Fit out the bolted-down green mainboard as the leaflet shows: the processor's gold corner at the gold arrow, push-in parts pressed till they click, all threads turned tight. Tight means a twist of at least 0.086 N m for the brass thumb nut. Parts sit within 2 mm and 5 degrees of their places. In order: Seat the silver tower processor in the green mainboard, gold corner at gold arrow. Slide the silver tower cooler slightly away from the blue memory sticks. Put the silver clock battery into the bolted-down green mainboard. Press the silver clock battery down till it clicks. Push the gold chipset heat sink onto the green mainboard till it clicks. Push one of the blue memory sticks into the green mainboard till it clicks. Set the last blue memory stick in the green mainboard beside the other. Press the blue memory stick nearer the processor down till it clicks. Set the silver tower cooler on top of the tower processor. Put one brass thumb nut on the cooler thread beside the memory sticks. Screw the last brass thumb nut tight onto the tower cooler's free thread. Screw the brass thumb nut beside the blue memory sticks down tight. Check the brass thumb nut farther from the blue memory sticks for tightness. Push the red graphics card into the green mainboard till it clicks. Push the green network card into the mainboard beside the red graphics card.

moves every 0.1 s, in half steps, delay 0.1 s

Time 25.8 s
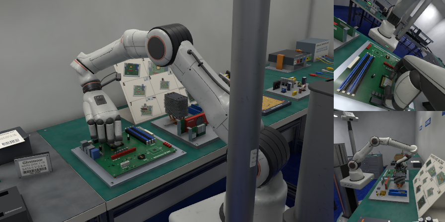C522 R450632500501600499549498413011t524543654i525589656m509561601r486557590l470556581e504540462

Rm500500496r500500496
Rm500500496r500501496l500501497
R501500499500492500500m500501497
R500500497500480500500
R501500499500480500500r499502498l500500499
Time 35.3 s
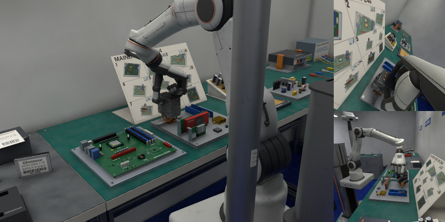C522 R501613551499600500578500562028t523530657i524599657m509562605r486557594l470555584e535517446

Rt501516495i502486494m500500495r500500496l501501496
Rm500500495r500500496l501501496
Rt502515494i502486495m500500495r500500496l501501496
Rm500500496r500501496
Rm500500496r500501496l500501497
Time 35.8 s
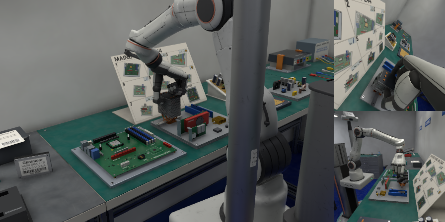C522 R501614551499600500579501562024t523534656i524597656m509562597r486557587l470557578e535517446

Rm500500496r500501496l500501497
Rt501514495m500500496r500501496l500501497
Rm500500496r500501496l500501497
R503494497
Rm500502498r499502498l500501498
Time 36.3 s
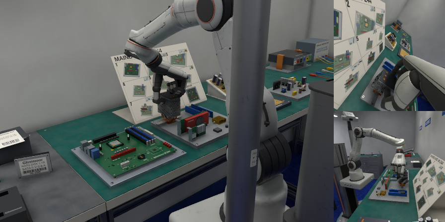C522 R501614551499600500578500562024t523534656i524597656m509562591r486559581l469559574e535517446

hold
hold
R489486497
R479478495
R471482494
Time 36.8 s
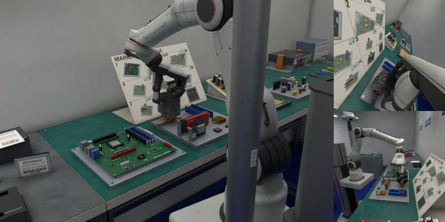C522 R499612551499600500578501562025t523534656i524597656m509564590r486560580l469560572e534517446

R468492494
R478502496
R492510497
R500510497
R501506499
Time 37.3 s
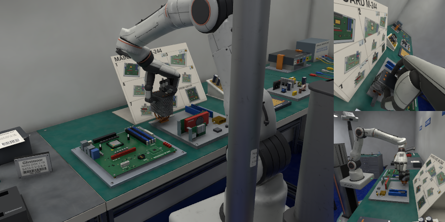C522 R494613550500600500579500562025t523534656i524597656m509564590r486560580l469560572e532518447

hold
hold
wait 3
R501498499
hold
hold
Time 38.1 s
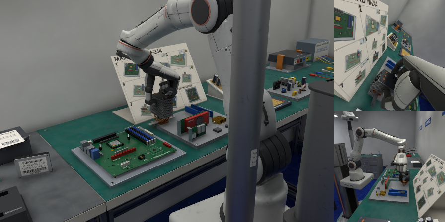C522 R494614550499600500578500562025t523534656i524597656m509564590r486560580l469560572e532518447

R501500499t500510496i502489496m500500499r500501499
Rt500504499i501496499m500500499
Rt500499500i500501500m500500501r500499500
R503498497m500500501r500499500
Rt500499500i499502500
Rt499498501i499502500
Rt499495506i498506507m500499502r500500502l500499502
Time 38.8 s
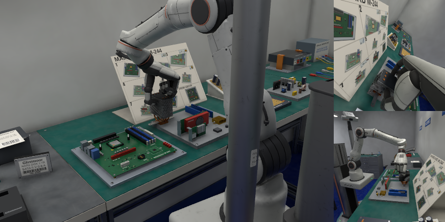C522 R493614550499600500578500562029t523531656i524599656m509564590r486560580l469560572e532518447

Rt498490514i498508513m500499508r500499505
Rt497497510i498507511m500498510l501497507
Rt497501503m500499510r500498509l501498504
Rt498503499m500500507l501498507
Rr500499506l501499506
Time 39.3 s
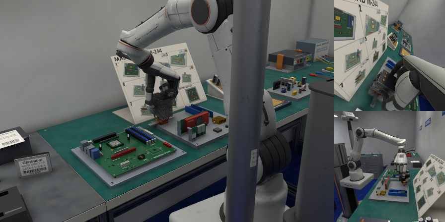C522 R494614550499600500579501562038t520526667i521608669m509562603r486557590l469556579e532518447

Rt502499500m500500502r500500503l501499505
Rm500500502r500500503
Rl500500501
Rm499500502
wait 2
R501488499m500501501
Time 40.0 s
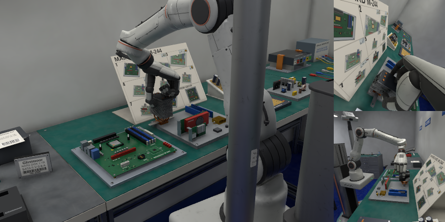C522 R494614549500600500579500562038t521525667i521608669m508561606r486557594l470555584e532518447

R503474500
R503460500
R501454499m500500499
R501456499
R501462499
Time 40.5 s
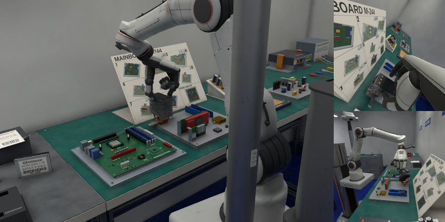C522 R494604550499600500578500562039t521525667i521608669m508562606r486557594l470555584e533517445

R501478499
hold
hold
hold
R506480497500490500500t500502496i500497495
R510466496500478500500t502508487i502492487
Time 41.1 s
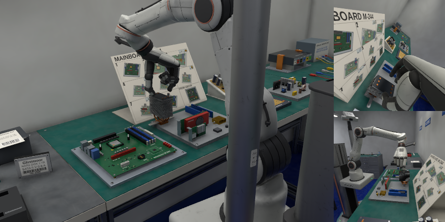C522 R494601550499600500578501563038t521525667i521608669m508562606r486557594l470555584e534516444

R517472495500462500500t503512488i503489489
R522494494500450500500t502511493i502490494
R524504494501444501500t501508498i501491499
R526504493501442501500
R527504494501442501500i501495500
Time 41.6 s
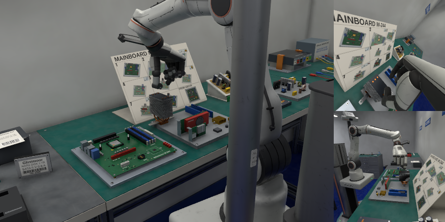C522 R498598549500600499550501587017t524539655i524594657m508562605r486557594l470555584e543512434

R527504494501442501500t500502500i500496500
R524504494501444501500t500502500i500497500
R524502494501446501500t500503500
R523502495501452501500t500499500i500498499
R520502495501456501500t500501499i500496498m500500498r500500498l500500499
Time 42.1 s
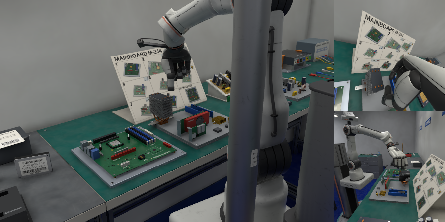C522 R504599547500600499493501600011t524543654i525589657m508562605r486557594l470555584e552510423

R519504497500458503500t500502500i500499499m500500501r499500500l501500500
R519502497500458503500t500502500i500498500m501500500r500500499
R519504497500460503500t500503499i500497499m500501497r500501497l501501497
R519504497500460500500t500499500i500500501m500501501r500500501l500500501
R520504495499458501500t500500501i500501500l500500501
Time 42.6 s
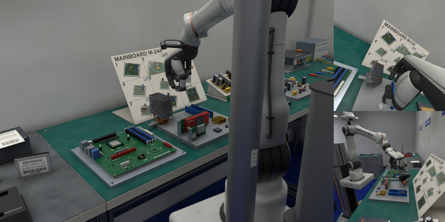C522 R509600547500600500455500589007t524545654i525586656m509562602r486557591l470556582e553510423

R520502495499456501500t500500501
R519504497500454503500m500500501
R520504495499448501500
R523506495499444501500
R526506495499442501500
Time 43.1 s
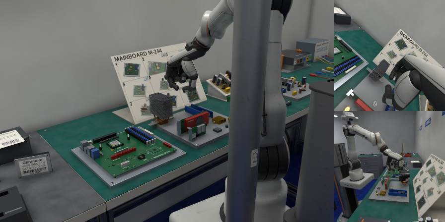C522 R514601546500600501424500565008t524545655i525588656m509562605r486557594l470556584e553511429

R526506495497440500500
R524506494497440500500
R524506494497442500500
R524506494496442498500
R523506495496446498500
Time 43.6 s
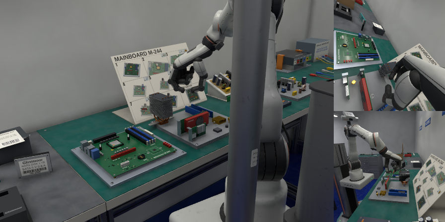C522 R521602545499600502400499508008t524545655i525588656m509562605r486557594l470556584e554515447

R520506495496452498500
R517504495496460498500
R513504496496470498500
R510504496496478498500
hold
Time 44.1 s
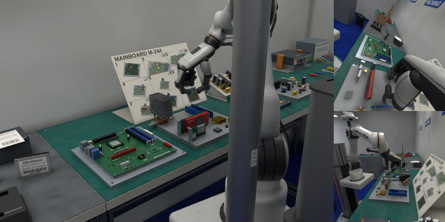C522 R525603544499600501404499470008t524545655i525588656m509562605r486557594l470556584e555519458

hold
hold
hold
hold
R500526497
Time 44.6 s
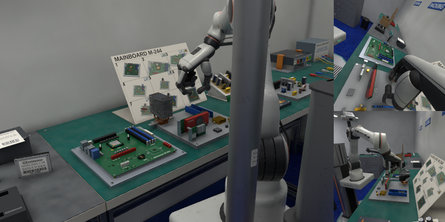C522 R525604544500600500405500468008t524545655i525588656m509562605r486557594l470556584e555520458

R500554497
R500568497
R500564500
R500558497
R500544497
